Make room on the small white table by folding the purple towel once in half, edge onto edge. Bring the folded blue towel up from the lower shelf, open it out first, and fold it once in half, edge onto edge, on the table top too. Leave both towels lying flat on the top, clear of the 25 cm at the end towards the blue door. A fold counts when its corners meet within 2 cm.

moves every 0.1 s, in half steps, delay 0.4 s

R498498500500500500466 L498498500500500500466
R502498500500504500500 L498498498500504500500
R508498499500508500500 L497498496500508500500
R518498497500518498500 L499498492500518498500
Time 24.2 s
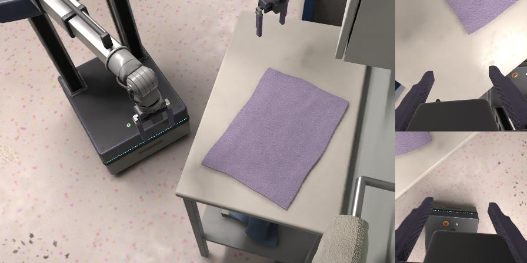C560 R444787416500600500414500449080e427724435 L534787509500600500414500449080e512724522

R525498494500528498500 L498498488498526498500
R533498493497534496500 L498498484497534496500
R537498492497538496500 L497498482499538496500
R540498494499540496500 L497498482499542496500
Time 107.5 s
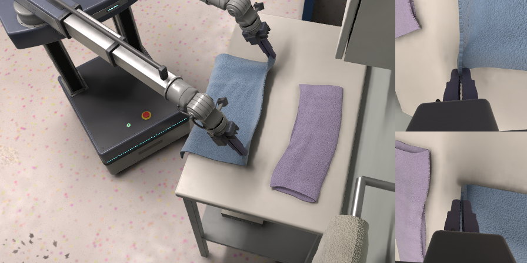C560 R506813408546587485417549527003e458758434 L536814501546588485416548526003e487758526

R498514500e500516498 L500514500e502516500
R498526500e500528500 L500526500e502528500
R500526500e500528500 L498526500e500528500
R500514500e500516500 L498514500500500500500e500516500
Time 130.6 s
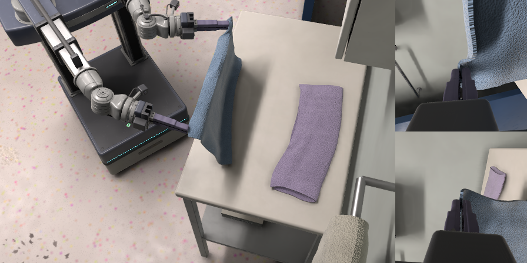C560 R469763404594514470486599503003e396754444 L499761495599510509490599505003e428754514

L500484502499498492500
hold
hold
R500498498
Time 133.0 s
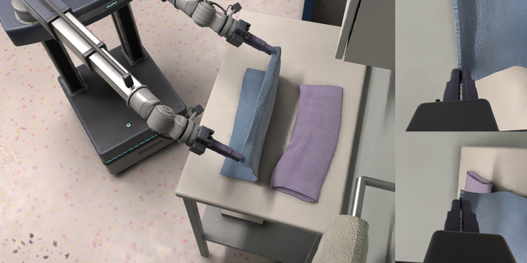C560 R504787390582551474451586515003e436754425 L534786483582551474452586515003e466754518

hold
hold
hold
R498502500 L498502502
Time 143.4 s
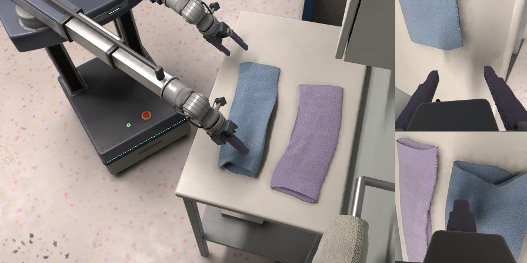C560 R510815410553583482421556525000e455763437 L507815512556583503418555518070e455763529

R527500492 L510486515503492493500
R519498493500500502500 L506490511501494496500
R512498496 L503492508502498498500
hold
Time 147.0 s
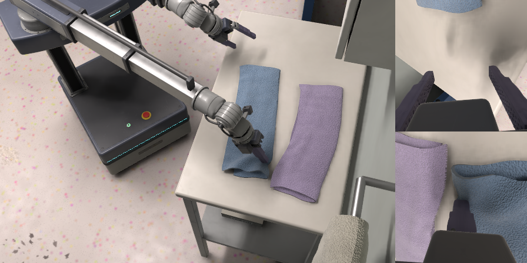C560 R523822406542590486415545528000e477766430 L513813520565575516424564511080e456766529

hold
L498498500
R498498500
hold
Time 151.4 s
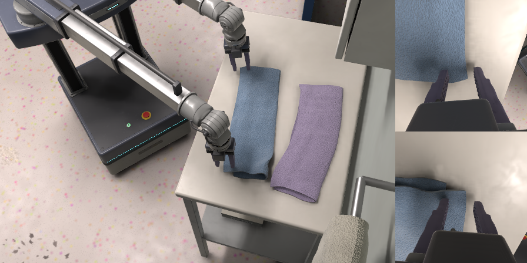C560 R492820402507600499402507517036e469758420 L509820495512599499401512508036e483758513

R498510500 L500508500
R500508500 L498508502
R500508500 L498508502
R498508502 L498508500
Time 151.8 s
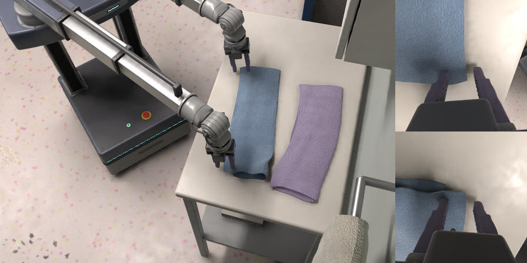C560 R492823402507600499402507517036e468760420 L509822495512599499401512508036e483760513

R498508500 L500508500
R498498500e500500500 L498498500e500500500
hold
hold
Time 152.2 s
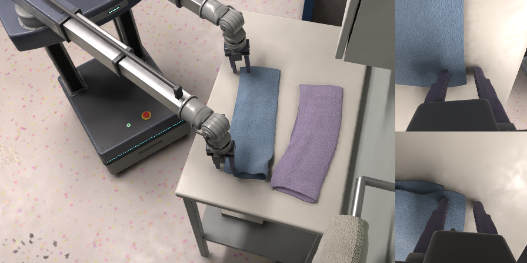C560 R492825402507600499402507517036e468762420 L509824495512599499401512508036e483762513

L500498500
hold
R500498500500500500491 L500498500500500500491
R502498500 L502498500
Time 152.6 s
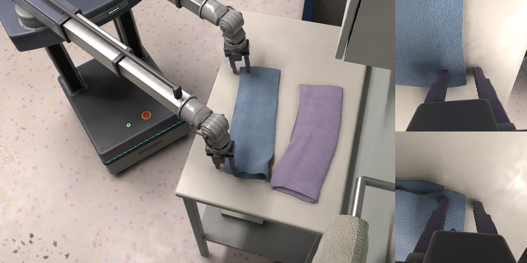C560 R492825402508600499402508517036e468762420 L509824495512599499401512508036e483762513

R504498499500500500482 L504498499500500500482
R508498499 L508498499
R510498499500500502474 L508498499500500500490
R508498499 L508498501500500500491
R506498499500500502490 L508498501500500500492
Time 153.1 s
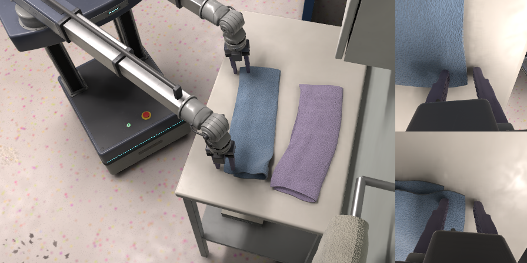C560 R492825402508600499402508517036e468762420 L510824495512599499401512508025e484762513

R506498499500500500494 L508498501500500500495
R508498499500500500495 L508498499
R508498499500500500495 L508498499
R506498499500500500495
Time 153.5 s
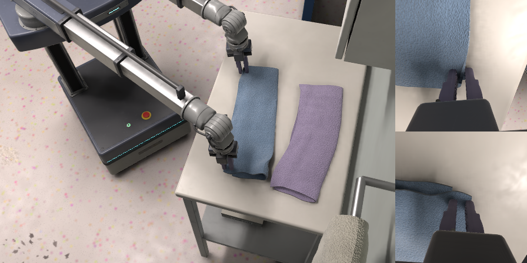C560 R494825402507600499402507517011e471762419 L511824495512599499401512508008e485762513

hold
hold
hold
hold
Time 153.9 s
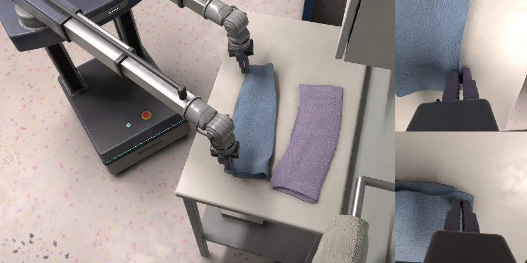C560 R495825402508600499402508517002e472762419 L513824495512599499401512509004e486762513

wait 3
R498494500 L500494500
R498484500e502486500 L500484500e500486500
R498474500e502476500 L500474500e500476500
R498472500e502476500 L498472502e500476500
hold
R498498500 L498498500
hold
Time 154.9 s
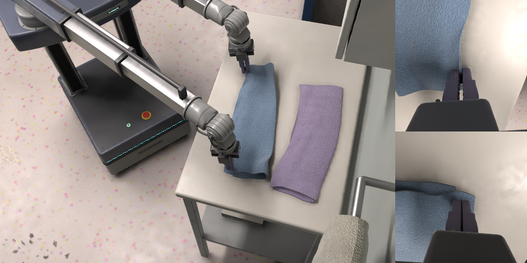C560 R495823402508600499402508517000e472760419 L513823495512599499401512509004e487760513

hold
hold
hold
hold
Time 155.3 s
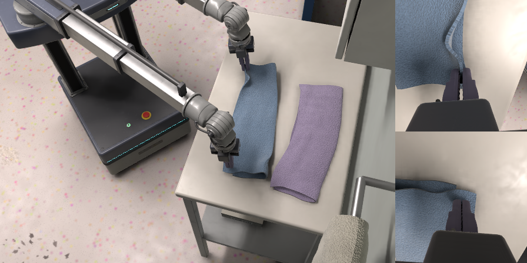C560 R495821402507600499402507517000e472759419 L513821495512599499401512508004e487759513

hold
L498498500500500500497
hold
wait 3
R496496503500500498536 L500496502497500494500
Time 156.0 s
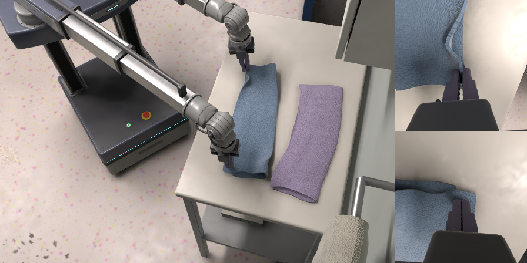C560 R495821402507600499402507517000e472759419 L513821495512599499401512508003e487759512

R492496503499498496500 L500494502496500488500
R486496504499498494500 L498488502493500479500
R483496507499496494500 L498484500490502473500
R483496507499496492500 L496478501487502470500
R483494507499496492500 L498476500488500472500
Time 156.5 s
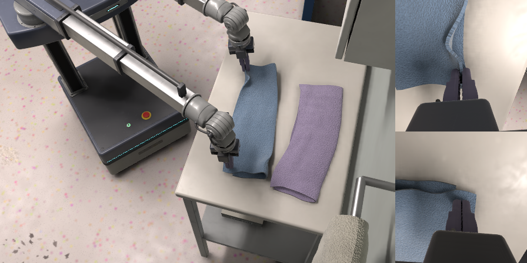C560 R495821402509600499402509517000e471759419 L513821495515599497401515508003e485759514

R486496504499498494500 L498480500491500477500
R490496503499498496500 L500486500494500485500
L500492500
hold
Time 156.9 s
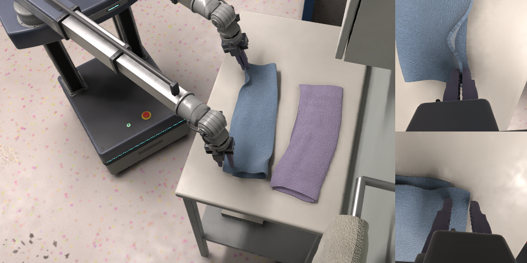C560 R492821403513599499402513514034e465759421 L513818495533594490406534507003e474759519

L498496500
hold
hold
hold
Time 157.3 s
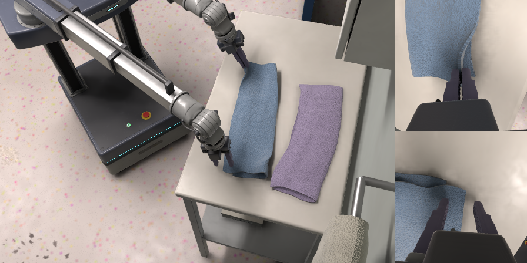C560 R491821403515599498402515513036e463759422 L513816495539591488408540506003e471759520

hold
R498498500 L500498500
L500500500
R498502500 L498502500
R498504500 L498504500
R500506500 L498506500
R500504500 L498504500
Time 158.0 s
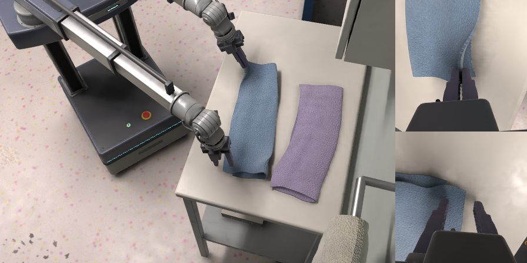C560 R491821403515599498402515513036e463759421 L513816495539591488408540506003e471759520

R500506500 L498506500
R498506502 L498506500
R498508500 L500508500
R498508500 L500508502
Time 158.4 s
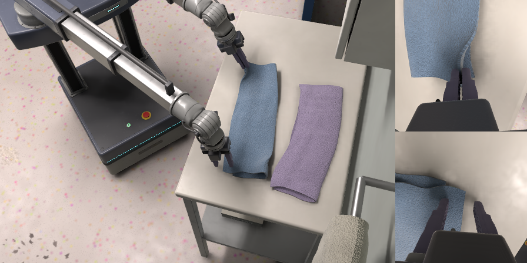C560 R491822403515599498402515513036e463760421 L513817495539591488408540506003e471760520

R498508500 L500508502
R498508500 L498508500
R498508500 L498508500
R498498500e500500500 L498498500e500500500
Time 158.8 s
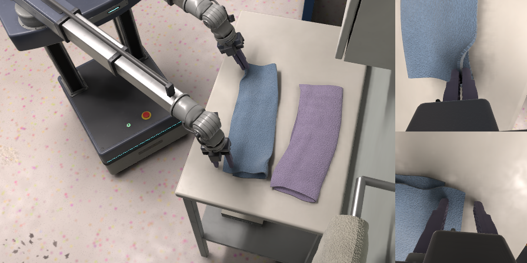C560 R491824403515599498402515513036e463762421 L513819495539591488408540506003e471762520

R500498500
hold
L500498500
hold
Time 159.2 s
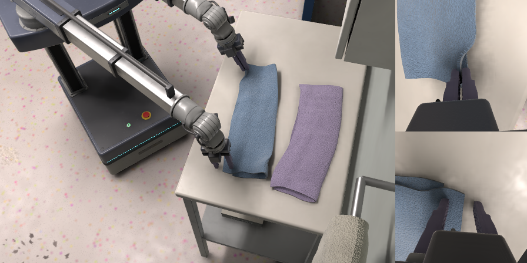C560 R491825403515599498402515513035e463763421 L513820495539591487408540506003e471763520

hold
R502498500500500500491
R506498499500500500482
R510498499
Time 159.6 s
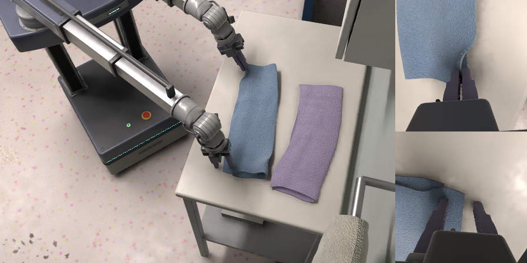C560 R491825403515599498402515513036e463763421 L513820495539591488408540506003e471763520

R512498498500500498473
R512498498
R508498499500500500476
R508498499
R508498499
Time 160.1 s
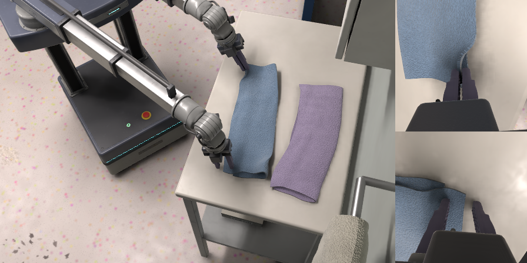C560 R492825403515599498402515513024e464763421 L513820495539591488408540506003e471763520

hold
R504498499
hold
hold
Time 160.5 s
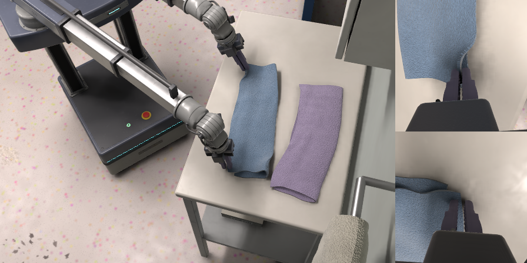C560 R493825403515599498402515513009e465763421 L513820495539591488408540506003e471763520

L500496500
R502488500e504488499 L500488500e500488500
R502474500e504476499 L500474500e500476500
R502466500e504466499 L500464498e500466500
R500468500e502470500 L498468500e500470500
L498482500
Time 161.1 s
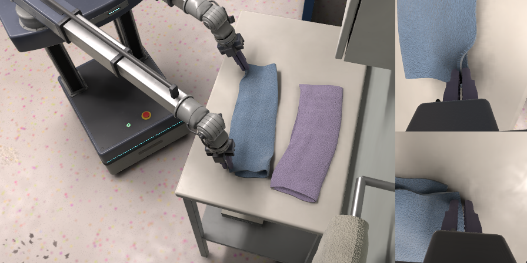C560 R494824403515599498402515513007e466762421 L513820495539591488408540506003e471762520

hold
hold
hold
R496494501499500496500 L496494501499500496500
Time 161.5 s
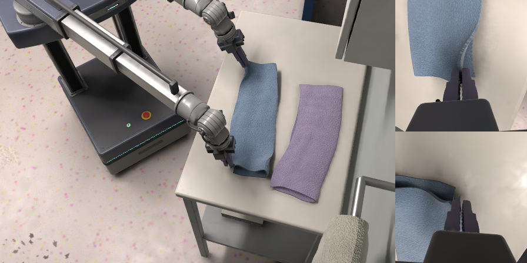C560 R494819403515599498402515513003e466757421 L513814495539591488408540506003e471757520

R492492499496502488500 L494488499500498490500
R482488499493504479500 L490480498501496482500
R475482496492504471500 L485474496502496475500
R471474494491504465500 L483466494503496469500
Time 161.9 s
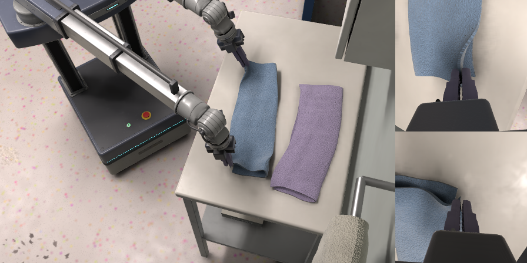C560 R494819403516599498402516513003e466757421 L513814495539591488409540506003e470757520

R473468494488504463500 L481460495503494467500
R471462494488506461500 L481456495501494467500
R473458496490506463500 L483454496501494467500
R477462497491504469500 L488462498502496473500
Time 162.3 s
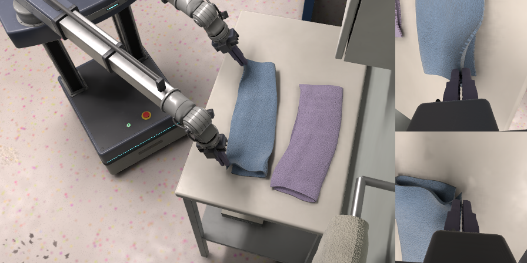C560 R491817402532594493407533514003e453757424 L511810494552585490415553504003e461757519

R488478498 L491476497
hold
hold
R500498500
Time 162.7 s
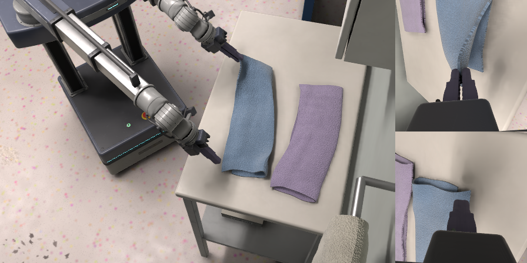C560 R485810401553583485418555514000e435757429 L507802493569572493428569502003e450757518

hold
R500500502500500502500
R502506502501500506500
R507516503504498514500
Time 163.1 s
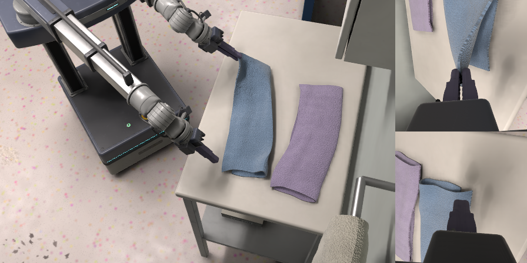C560 R485809401555582484419557514000e434757429 L507802493570571494429571502003e449757518

R511524504506498523500
R515530506509496531500
R515530508509496535500
R515528508509496535500
R515522508509496535500
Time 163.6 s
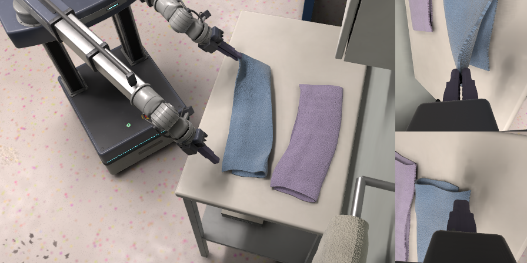C560 R486812401548587486414550514000e439757428 L507802493570571494429571502003e449757518

R517518508509496533500
R513512506509496531500
R511506506508496525500
R507502505505498518500
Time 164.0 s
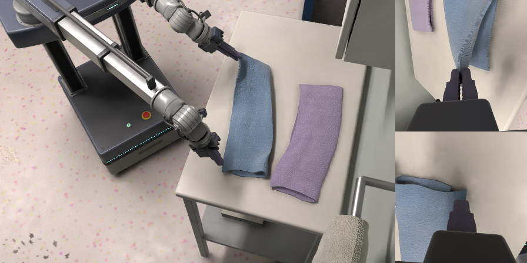C560 R490818403527596493405528514000e454757425 L507802493570571494429571502003e449757518

R502500502
hold
hold
hold
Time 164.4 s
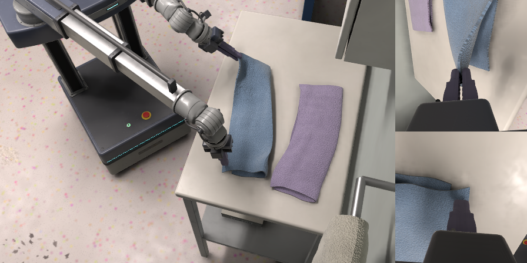C560 R492820403511599498401511513000e465757422 L507802493570571494429570502003e449757518

hold
L498498500
R500500500
R500502500 L498500500
R500502500 L498502500
R498504500 L498504500
R498504500 L500504500
R498506500 L500506500
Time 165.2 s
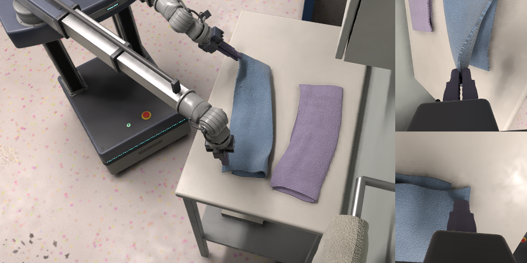C560 R492820404509600498401509513000e468757421 L507802493570571494429571502003e449757518

R500508500 L500506500
R500508502 L498506502
R500508502 L498506502
R498508502 L498508500
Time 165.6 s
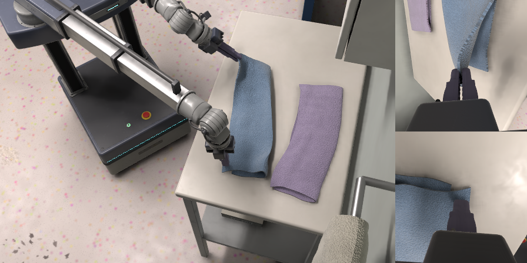C560 R492821404509600498401509513000e468759421 L507803493570571494429570502003e449759518

R498510500 L498508500
R498510500 L498508500
R498508500 L498508500
R498498500e500500500 L498498500e500500500
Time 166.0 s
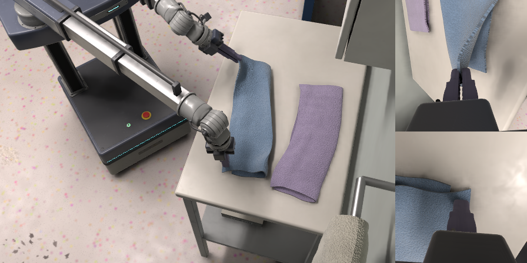C560 R492823404509600498401509513000e468761422 L507805493570571494429571502003e449761518

L500494500
L500494500
hold
hold
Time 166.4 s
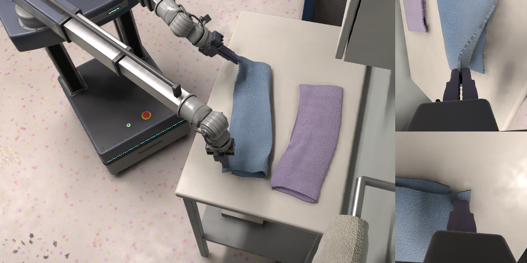C560 R492825404510600498401510513000e468762422 L507807493570571494429571502003e449762518

hold
R494498501
R488498504
R477498508
R467498511
R461498512500500502500
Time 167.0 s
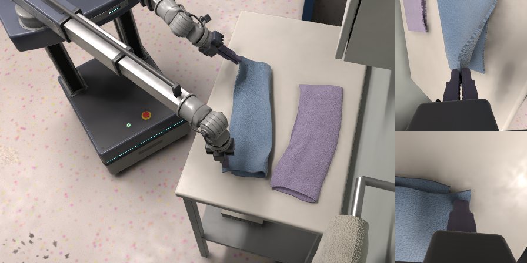C560 R492824404509600498401510513000e467762422 L507806493570571494429571502003e449762518

R463498510
R471498508
R477498506500500498500
R484494502500500488500
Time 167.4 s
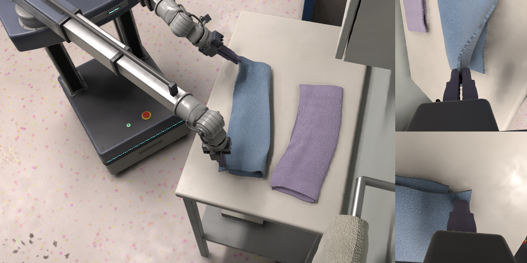C560 R488824405509600498401510513000e463762424 L507806493570571494429571502003e449762518

R488488502498500474540
R492484501497500466540
R492480503495500466540
R494482501496500474540
